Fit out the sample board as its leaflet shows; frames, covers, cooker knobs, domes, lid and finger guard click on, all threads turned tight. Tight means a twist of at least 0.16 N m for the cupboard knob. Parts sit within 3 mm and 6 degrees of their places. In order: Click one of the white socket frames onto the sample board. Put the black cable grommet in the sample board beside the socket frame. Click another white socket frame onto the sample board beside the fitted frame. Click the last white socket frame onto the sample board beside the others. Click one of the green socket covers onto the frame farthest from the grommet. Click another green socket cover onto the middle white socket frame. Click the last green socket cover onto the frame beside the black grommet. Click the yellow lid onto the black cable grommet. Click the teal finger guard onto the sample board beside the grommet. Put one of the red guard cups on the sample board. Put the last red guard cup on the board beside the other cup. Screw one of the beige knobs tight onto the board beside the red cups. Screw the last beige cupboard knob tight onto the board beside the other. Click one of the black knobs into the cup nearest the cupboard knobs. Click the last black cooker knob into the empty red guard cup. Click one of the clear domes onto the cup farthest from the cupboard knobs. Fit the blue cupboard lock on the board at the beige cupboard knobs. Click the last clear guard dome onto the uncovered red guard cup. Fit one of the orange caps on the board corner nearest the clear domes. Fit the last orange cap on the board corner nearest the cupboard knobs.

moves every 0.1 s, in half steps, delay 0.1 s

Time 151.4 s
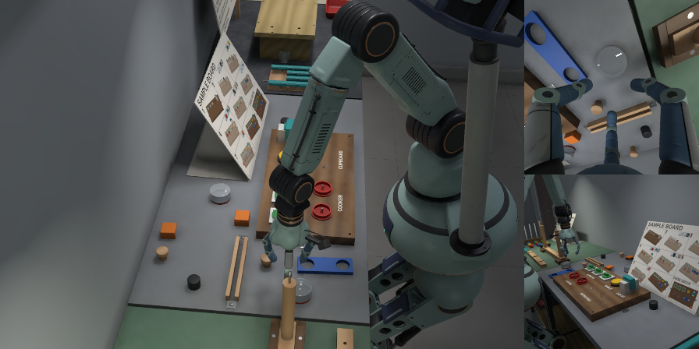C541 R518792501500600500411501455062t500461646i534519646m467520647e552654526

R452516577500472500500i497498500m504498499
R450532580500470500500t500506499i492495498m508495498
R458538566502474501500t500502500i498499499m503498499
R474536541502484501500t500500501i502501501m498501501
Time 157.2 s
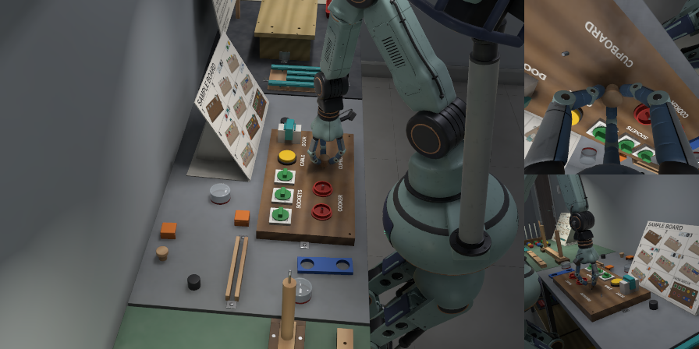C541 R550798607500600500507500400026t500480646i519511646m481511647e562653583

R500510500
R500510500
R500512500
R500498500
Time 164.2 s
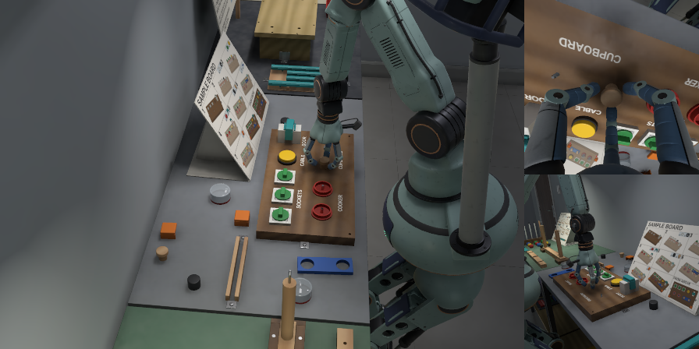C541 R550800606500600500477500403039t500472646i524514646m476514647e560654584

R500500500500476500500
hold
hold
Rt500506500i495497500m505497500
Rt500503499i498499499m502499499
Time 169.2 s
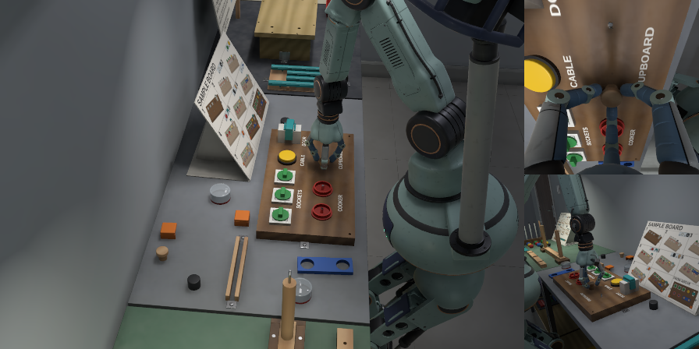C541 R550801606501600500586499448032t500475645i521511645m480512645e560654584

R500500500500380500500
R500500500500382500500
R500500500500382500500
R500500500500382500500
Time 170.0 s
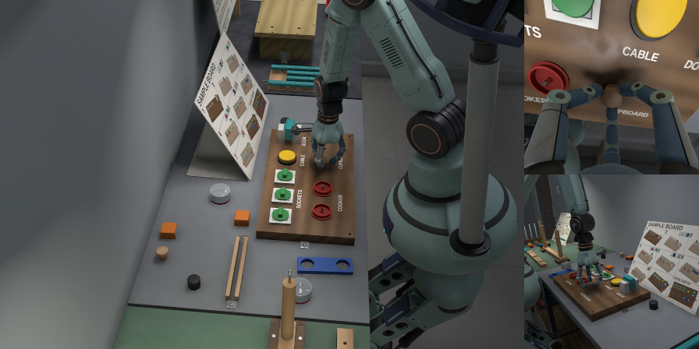C541 R550801606501600500532500595031t500476645i521511645m480512645e560654584

R500500500500380500500
R500500500500380500500
R500500500500382500500
R500500500500382500500
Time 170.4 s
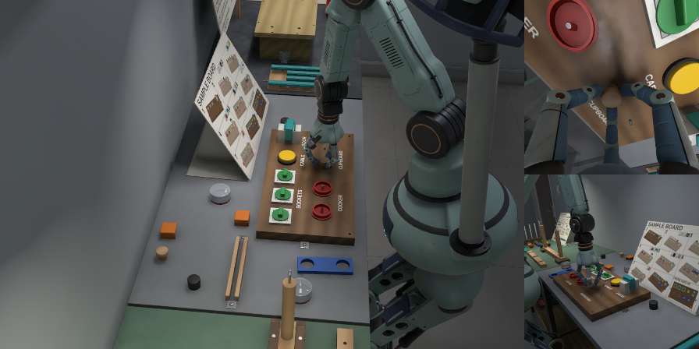C541 R550801606500600500455500589031t500476645i521511645m480512645e560654584

R500500500500380500500
R500500500501382498500
R500500500501382498500
R498500499500380500500t500499500i501501500m499501500
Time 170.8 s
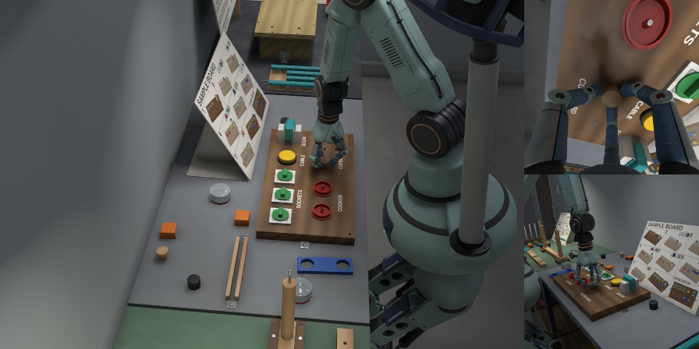C541 R550800606500600500401500511031t500476645i521511645m480512645e560654584

R500500500500380500500i501501501m498501501
R500500500500380500500t500498501
R500500500500382500500i502501501m498501501
R500500500501382498500t500498501
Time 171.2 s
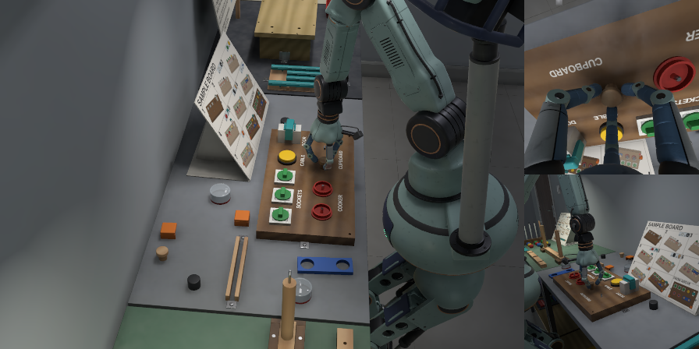C541 R550800606500600500429500429034t500475646i522512646m479513646e560654584

R501500498503380500500i502501500m498500500
R501500498500388500500m498500500
R500500500500430500500t500499500
R499502502500476500500
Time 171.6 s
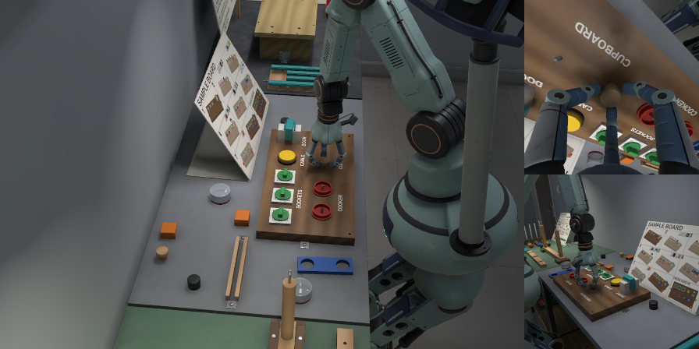C541 R550800606500600500498500400037t500473646i523513646m477513646e560654584

hold
hold
Rt500505500i496498500m505498500
Rt500502500i498499500m502499500
Rt500508497i490494496m511494496
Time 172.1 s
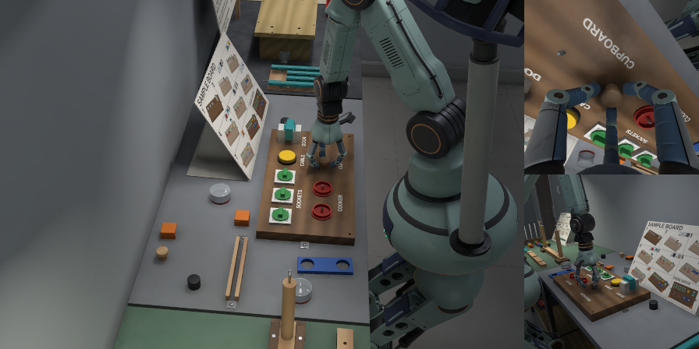C541 R550801606500600500508500400037t500474646i523513646m477513646e560654584

Rt500504500i497498500m504498500
Ri500501501
Rt500505498i493497497m506496497
R501500498t500512494i483491491m516491491
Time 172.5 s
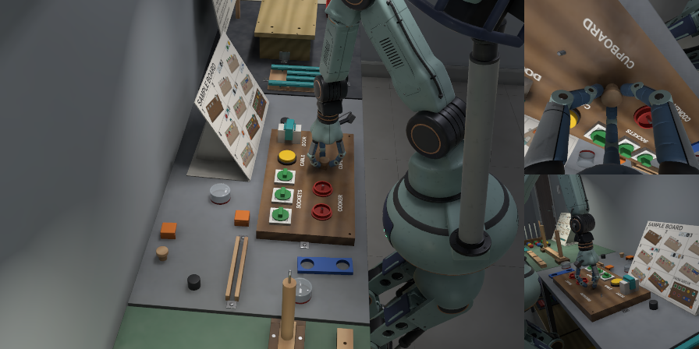C541 R550800606500600500508500400028t500478646i520512646m482511646e560654584

Rt500515492i480488488m519489488
R500500500500508500500t500512494i484491492m516491491
R500498500500550500500
R501498498500594500500
R501500498500616500500t500513494i483491491m517490491
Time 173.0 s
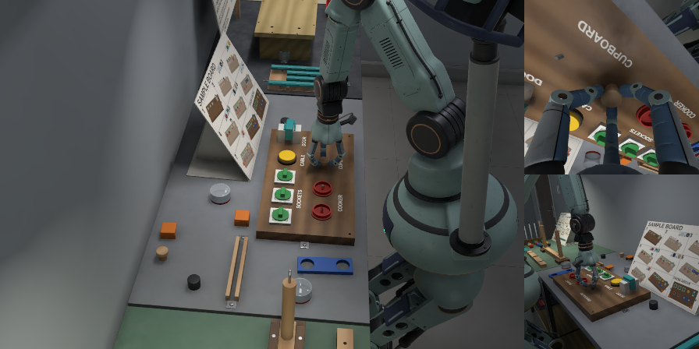C541 R550801606500600500493500400026t500479645i519510645m483510645e560654584

R501498498499620502500t500515493i481490489m519489489
R500498500499620502500t500517492i478488488m522488487
R500500500500620500500t500518491i478488487m523487486
R501498498500620500500
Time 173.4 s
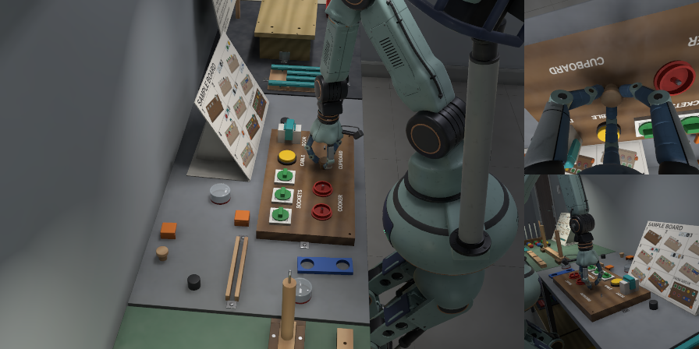C541 R550801606500600500426500433025t500479645i518510645m482510645e560654584

R501498498499620502500
R501500498499620502500
R501498498497620500500
R500498500498618499500
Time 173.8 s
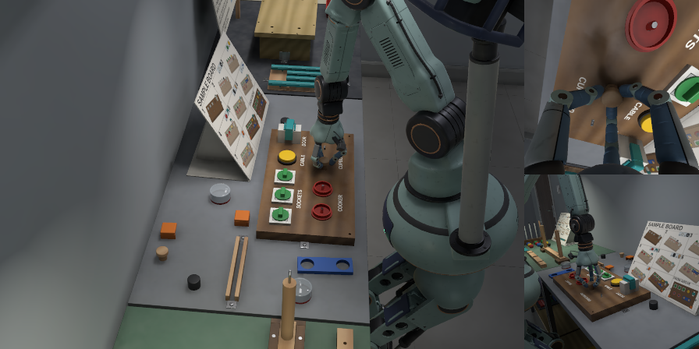C541 R550801606500600500401500517025t500479645i518510645m483510645e560654584

R498500499500620500500
R500498497500620500500
R501498498499620502500
R500500500499620502500
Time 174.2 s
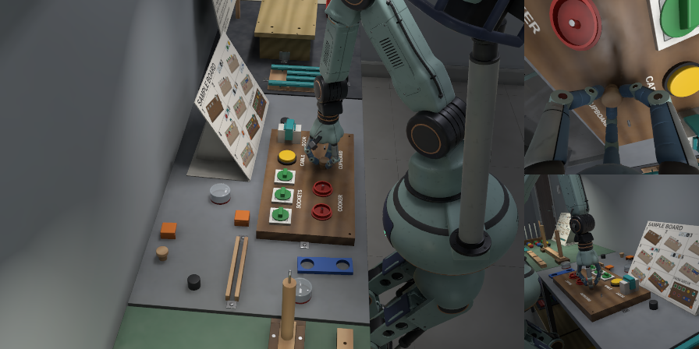C541 R550801606501600500461500592025t500479645i518510645m483510645e560655584

R498500499500620500500
R498498499500620500500
R498498499500620500500
R500500500500620500500
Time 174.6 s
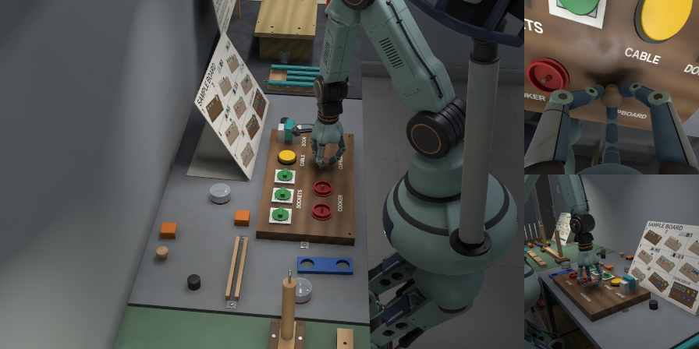C541 R550801606501600500548500588025t500479645i518510645m483511645e560655584

R500500500499620502500
R500500500499622502500
R500500500500620500500
R500500500500620500500i477489487m522486486
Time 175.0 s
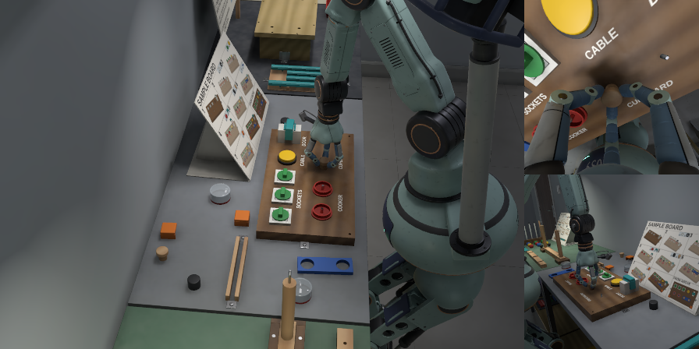C541 R550801606500600499599500517025t500479645i518510645m483510645e560655585

R500500500500620500500
R500500500500620500500
R500500500500612500500
R500500500500568500500
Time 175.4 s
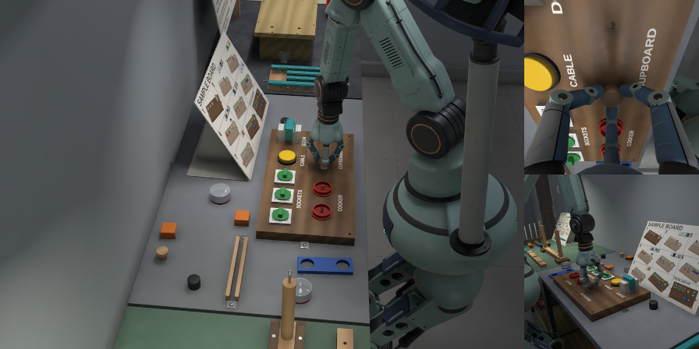C541 R550801606500600500574500433025t500479645i518510645m483510645e560655585

R500500500500526500500
Rt500515493i480490489m520488488
Rt500511495i484492492m515490491
Rt500508497i488494495m512493494
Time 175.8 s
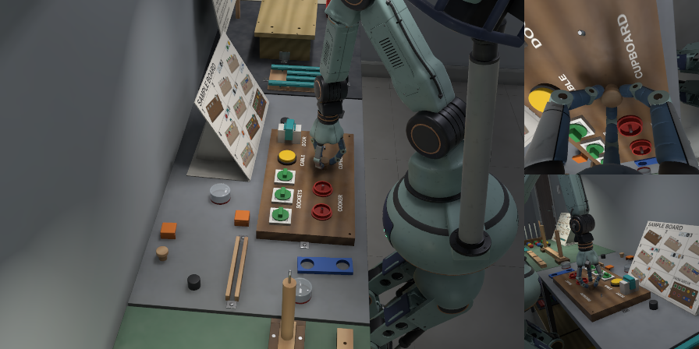C541 R550801606500600500550500413025t500479645i518510645m482510645e560655585

R500500500500498500500t500503499i496498498m504497498
R500500500500496500500t500499500i501500500m500501500
R500500500500496500500t500498500i502501500m498502500
R500500500500488500500i502501500
R500500500500448500500
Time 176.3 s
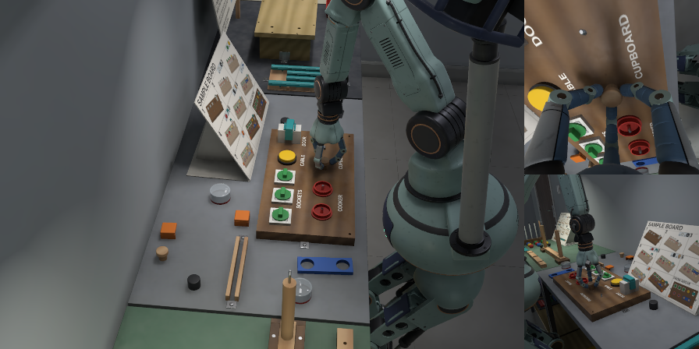C541 R550801606500600500552500415029t500477646i520511645m481511646e560655584

R500500500500406500500
R500500500500384500500m498501500
R500500500500382500500t500499500i501501500
R500500500500382500500t500498501i501501501m498501501
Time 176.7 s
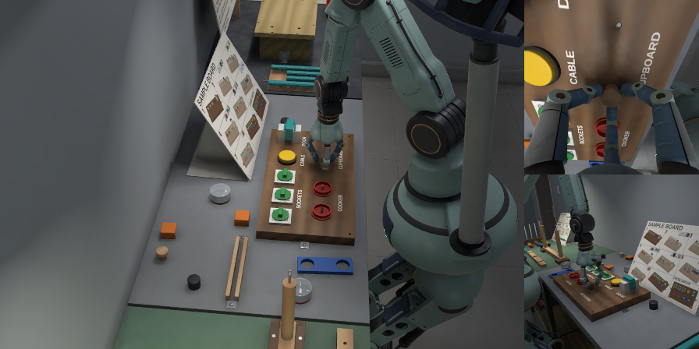C541 R550801606500600500586500448031t500476646i521512645m480512645e560655585

R500500500500382500500t500497501i502501501m498501501
R500500500502382501500i502501501
R500500500502382501500
R500498500500382500500t500499500m499500500
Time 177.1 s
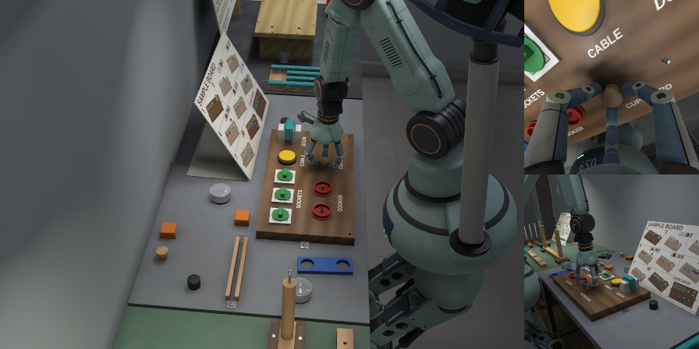C541 R550801606500600500594500534036t500474646i522513646m478513646e560655585

R500498500501382498500
R500500500501382498500
R500502500500382500500
R500500500500382500500
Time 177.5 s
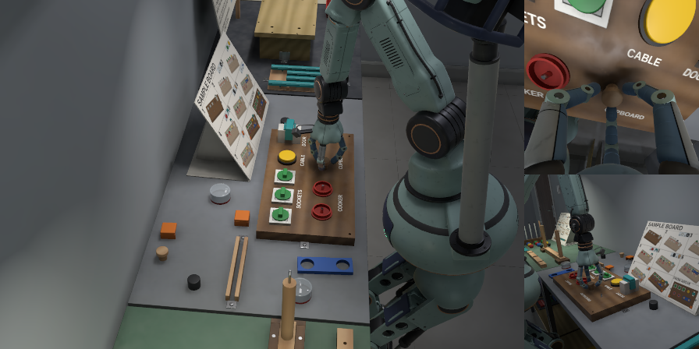C541 R550801606501600500522499597038t500473647i523513646m477513646e560654584

R500500500500382500500
R500500500500382500500
R500500500500382500500
R500500500501380498500
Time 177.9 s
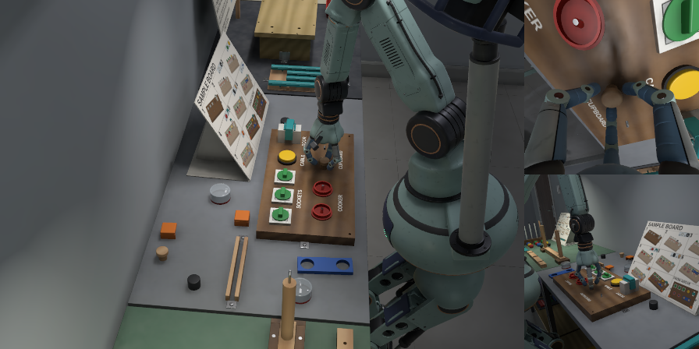C541 R550801606500600500439500579038t500473647i523513646m477513646e560654584

R500500500501382498500
R500500500500382500500
R500500500500382500500
R500502500501380498500
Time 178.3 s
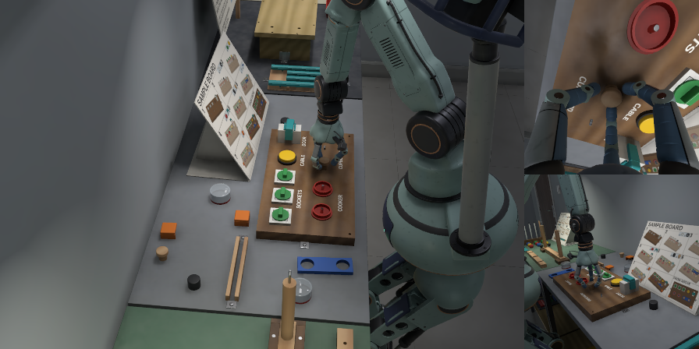C541 R550801606500600500401500513038t500473647i523513646m477513646e560654584

R500502500501382498500
R500500500500384500500
R500500500500382500500
R500500500500380500500
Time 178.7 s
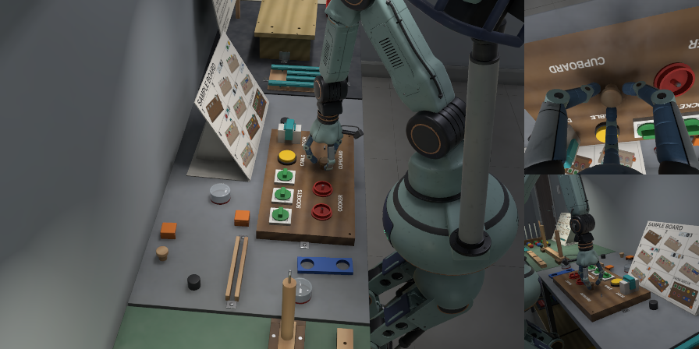C541 R550801606500600500435500424038t500473647i523513646m477513646e560655585

R501500498500390500500
R500500500500432500500
R500500500
hold
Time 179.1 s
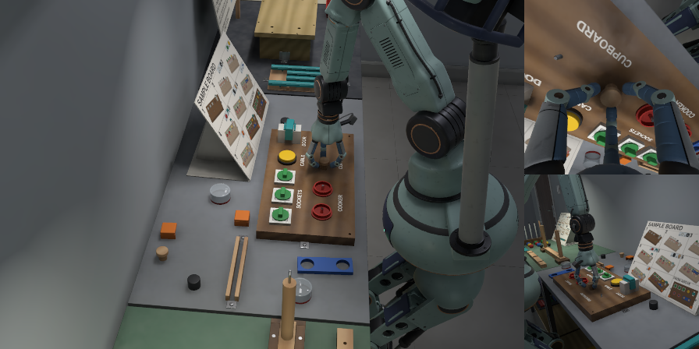C541 R550801606500600499501499400038t500473647i523513646m477513646e560655585

R500500500502500501500
hold
hold
Rt500506500i495498500m505498500
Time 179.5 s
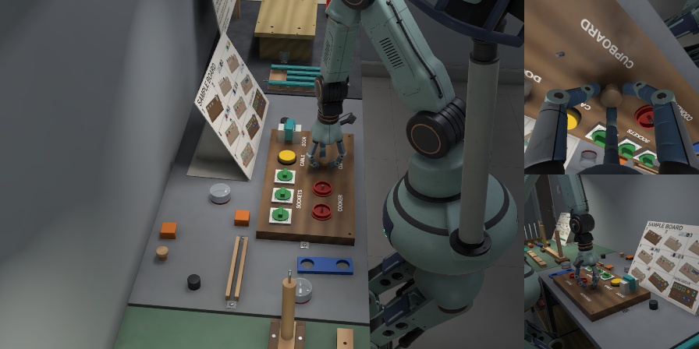C541 R550801606500600500506500400038t500473647i523513646m477513646e560654584

Rt500502499i497499499m503499499
Rt500509497i489494496m511494496
Rt500504500i496498500m503498500
Rt500498501i501500501m498501501
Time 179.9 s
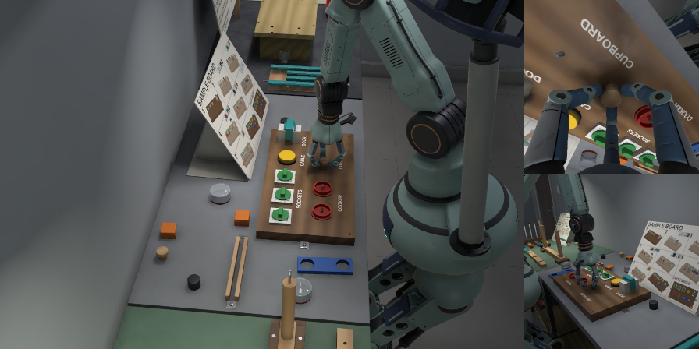C541 R550801606500600500506500400029t500477646i519511646m481511645e560654584

Rt500506498i491495496m508495497
Rt500514493i481489489m518489490
Rt500517492i479488488m521488488
R500500500500508500500i480488488
R500500500500550500500i480488488
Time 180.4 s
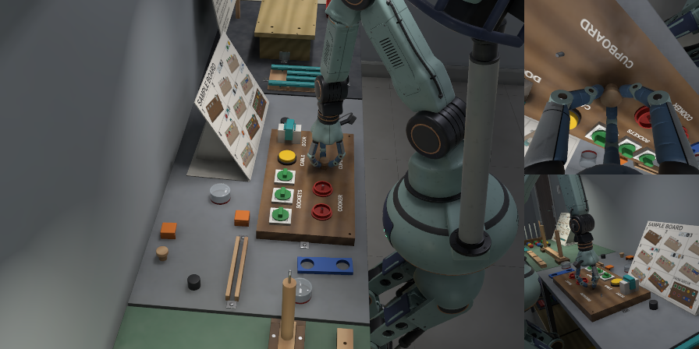C541 R550801606500600500505500400025t500479645i518510645m483510645e560654584

R500500500498594499500t500516492i479488488m520488488
R500500500498616499500t500517491i478487486m521487486
R500500500500620500500t500518491i477487486m522487486
R500500500500620500500
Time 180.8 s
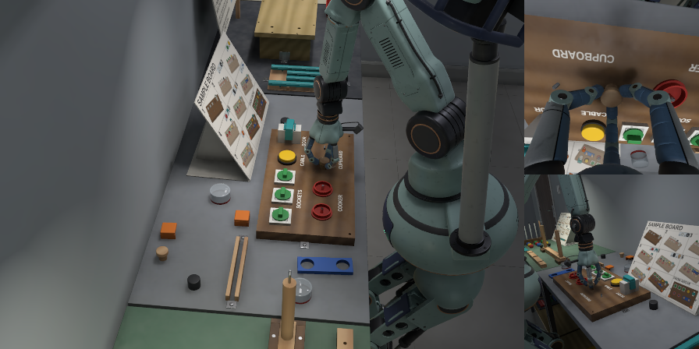C541 R550801606501600500440500420025t500479645i518510645m483510645e560655585

R501500498499618502500
R501500498499618502500
R501500498500620500500
R501500498500620500500
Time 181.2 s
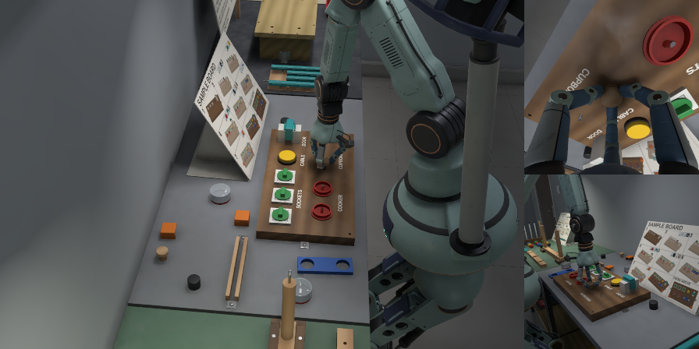C541 R550801606500600500400500497025t500479645i518510645m483511645e560655585

R501500498499620502500
R501500498499620502500
R501500498497620500500
R500500497498620499500
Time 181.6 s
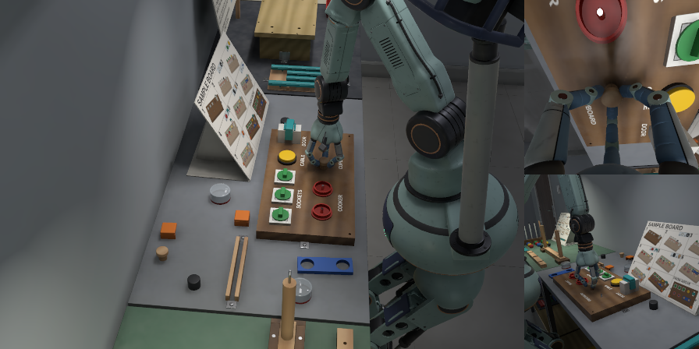C541 R550801607500600500435500576025t500479645i518511645m483511645e560655585

R500500497500620500500
R500500497500620500500m521485486
R498500499499618502500
R498500499499618502500
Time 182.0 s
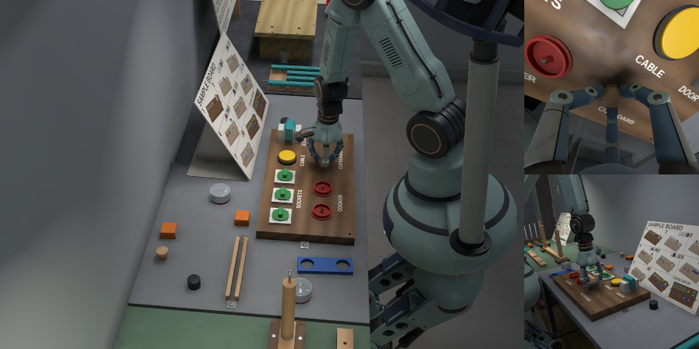C541 R550801606501600500520500598025t500479645i517511645m483511645e560655585

R498500499500620500500
R498500499500622500500
R498500499500620500500
R498500499500618500500
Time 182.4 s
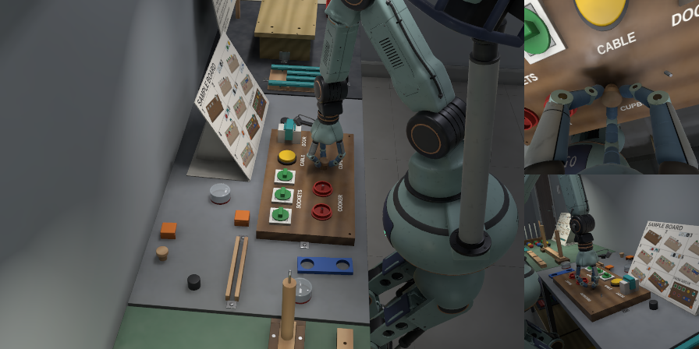C541 R550801606501600500583500555025t500479645i517511645m483510645e560655585

R498500499500618500500
R498500499499620502500
R500500500499622502500
R500500500500620500500
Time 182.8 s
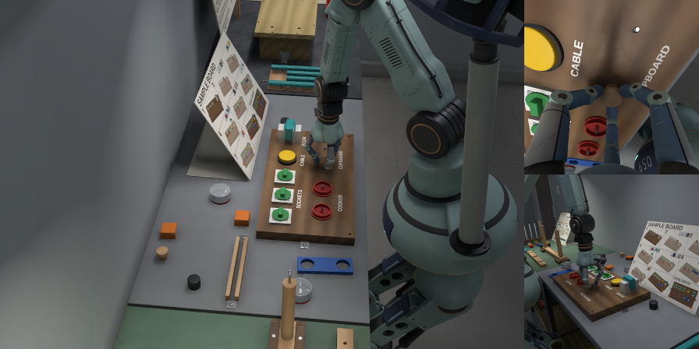C541 R550801606500600499591500459025t500479645i518510645m483510645e560655585

R498500499500610500500
R500500500500570500500
R500500500500526500500
hold
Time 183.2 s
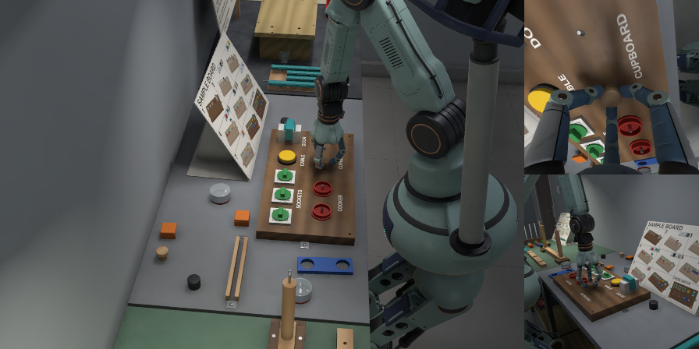C541 R550801606500600500548500413025t500479645i517510645m483510645e560655585

hold
R500500500500498500500t500509496i488493494m511493494
R500500500500496500500t500501500i499500500m501500500
Rt500498500i502501500m498501500
R500500500500488500500t500497500i503501500m498501500
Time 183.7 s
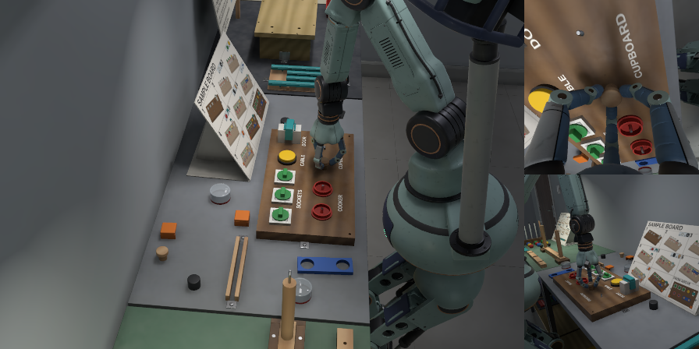C541 R550801606500600500549500413026t500478645i518511645m482510645e560655585

R500500500500450500500
R500500500501410498500i501500500
R499500502501390498500i501501500m499501500
R499500502500386500500i501501500m498501500
